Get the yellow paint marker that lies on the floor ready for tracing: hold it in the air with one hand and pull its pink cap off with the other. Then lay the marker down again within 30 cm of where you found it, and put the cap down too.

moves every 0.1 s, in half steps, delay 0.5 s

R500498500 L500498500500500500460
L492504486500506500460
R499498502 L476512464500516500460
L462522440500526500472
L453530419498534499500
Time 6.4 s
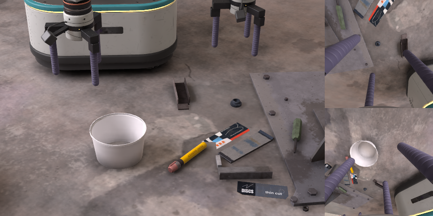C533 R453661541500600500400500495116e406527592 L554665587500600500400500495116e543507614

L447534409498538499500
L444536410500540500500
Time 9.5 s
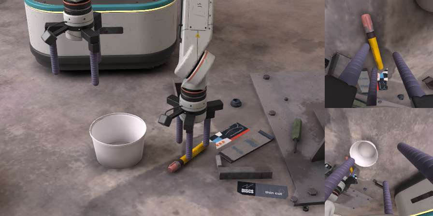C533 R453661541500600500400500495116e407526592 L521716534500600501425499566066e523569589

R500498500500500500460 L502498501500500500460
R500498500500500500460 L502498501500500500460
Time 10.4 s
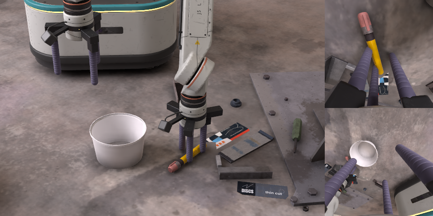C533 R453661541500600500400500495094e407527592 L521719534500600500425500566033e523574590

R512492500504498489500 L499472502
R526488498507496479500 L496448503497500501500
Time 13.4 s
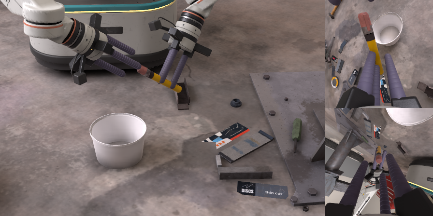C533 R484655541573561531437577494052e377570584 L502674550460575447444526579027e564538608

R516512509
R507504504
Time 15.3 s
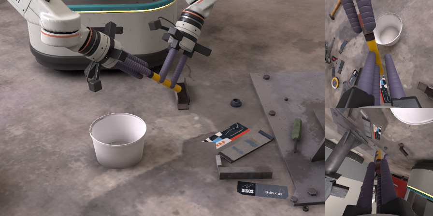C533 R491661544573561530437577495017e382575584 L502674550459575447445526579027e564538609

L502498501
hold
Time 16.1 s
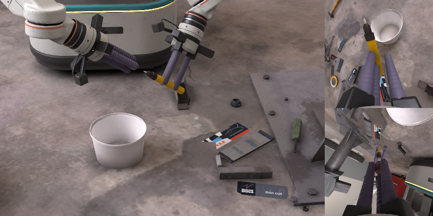C533 R485656541573561530437578495017e377571584 L504676550460575447444526579027e565540609

R497578572480500544500e603456504 L532554467533484482500
R497580560481500542500e613476510 L527554471531484481500
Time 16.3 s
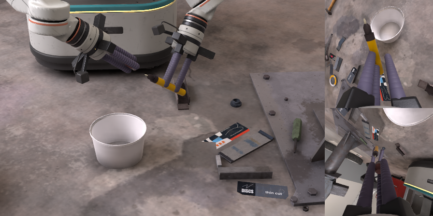C533 R485658545569567528432573492017e377569584 L505678549462577449443524579027e564539608

R496582548482500541500e621494516 L524554477530486482500
R496582541483500539500e624512523 L521554482527486483500
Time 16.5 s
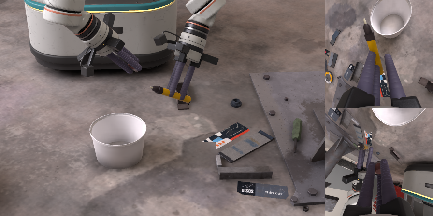C533 R486665554558578524422562489017e380561584 L509683545469584456441519578027e558539605

R495586534483500539500e615536527 L518558487527486483500
R495590527482500538500e599564527 L515560490527488483500
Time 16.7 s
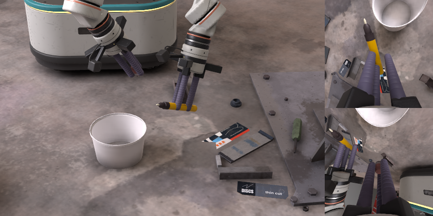C533 R486674563544588518413547485017e390553583 L513689541477591466437513577027e550541600

R498592520487500525500e556588515 L510560494521490486500
R501592514494500511500e505608503 L505558496511494492500
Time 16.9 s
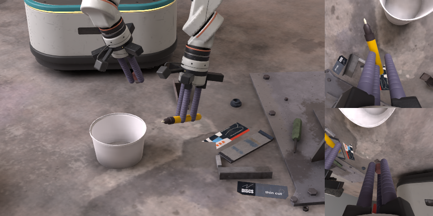C533 R485683569530595513407532482017e402550584 L516696538485596476433508574026e541545595

R501574507e485596499 L504546497505498496500
R500548504e484568500 L503530499
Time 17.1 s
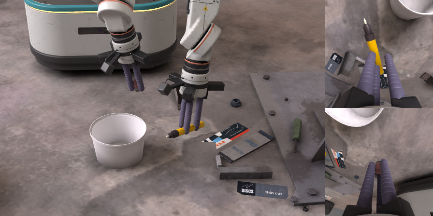C533 R485693573515599507403517480017e415551587 L518702536491599486430504571026e533551592

R499522502e485540499 L503514499
hold
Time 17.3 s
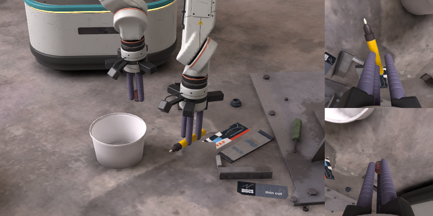C533 R485703576503600501402503479017e426557590 L520709535497600497427500568026e527560590

hold
hold
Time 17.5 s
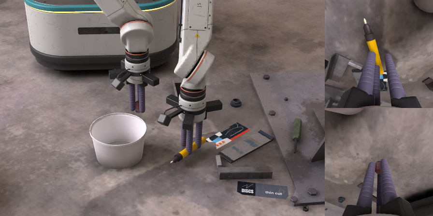C533 R484713577499600500402500479017e427568590 L520716534499600500425499567026e523569589

R500498500500500500540 L501500503500500500539
R500498500500500500540
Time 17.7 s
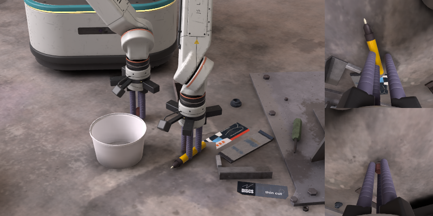C533 R485717577500600500402500479017e425576590 L520719534500600500425500567026e523573590

R500498500500500500540
R500498500500500500521
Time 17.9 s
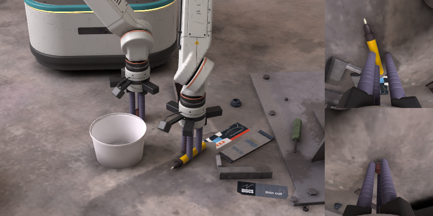C533 R484718577500600500402500480017e424577590 L520719534500600500425500567026e523574590

R500496500 L498496499
R500476500 L498478499
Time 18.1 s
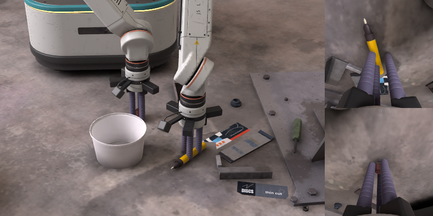C533 R484718577500600500402500480017e424577590 L520719534500600500425500567026e523574590

R500452500 L500452500
R500426500e485442490 L501422498
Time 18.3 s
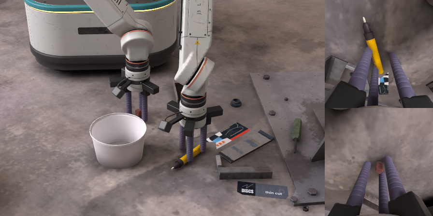C533 R485718577500600500402500479053e424577590 L521719534500600500425500567061e523574590

R499410502e481428489 L500408500
R500402500 L500402500500500500500
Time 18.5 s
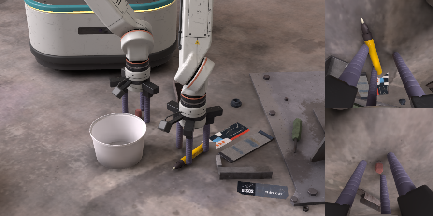C533 R485718577500600500402500479060e424577590 L521719534500600500425500567066e523574590

R500406500e481432497 L500404500
R500424500e479452497 L499422502
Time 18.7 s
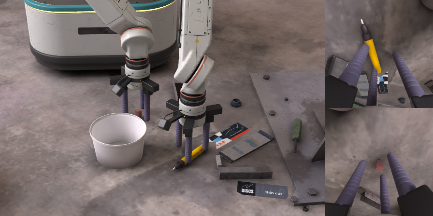C533 R485714577500600500402500480060e424575590 L520716534500600500425500567066e523572590

R499446502e487468500 L499444502
R499470502e491482500 L500470500
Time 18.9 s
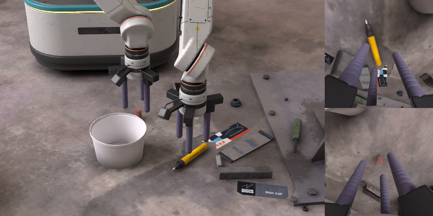C533 R484706577500600499402500480060e423568588 L521707534500600500425500567066e523564589

Re498500499 L500488500
hold
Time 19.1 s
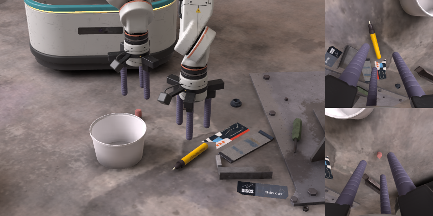C533 R485695577500600499402500479060e422559588 L521696534500600499425500567066e524553590

hold
hold
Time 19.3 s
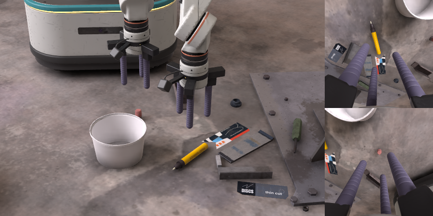C533 R485687577500600499402500479060e419552588 L520689534500600499425500567066e524545591

hold
hold
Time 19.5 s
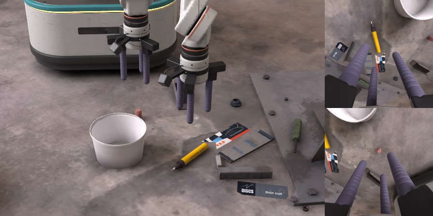C533 R485685577500600499402500479060e418549588 L521686534500600500425500567066e524542592

hold
hold
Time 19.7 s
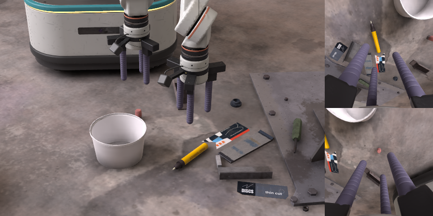C533 R485685577500600500402500479060e418550588 L521687534500600500425500567066e524543592

hold
hold
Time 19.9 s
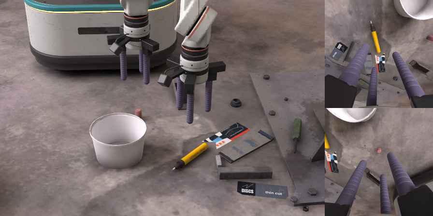C533 R485685577500600500402500479060e418549588 L521686534500600500425500567066e524542592

hold
hold
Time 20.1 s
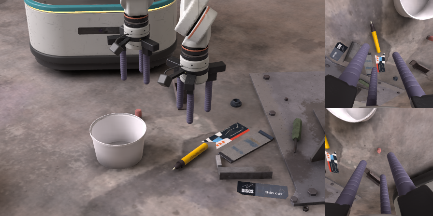C533 R485685577500600500402500479060e418550588 L520687534500600500425500567066e524543592

hold
hold
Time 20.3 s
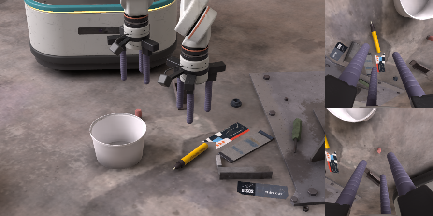C533 R485685577500600500402500479060e418550588 L521687534500600500425500567066e524543592

hold
hold
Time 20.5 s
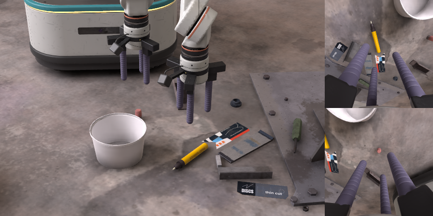C533 R485685577500600500402500479060e418550588 L521687534500600500425500567066e524543592

done
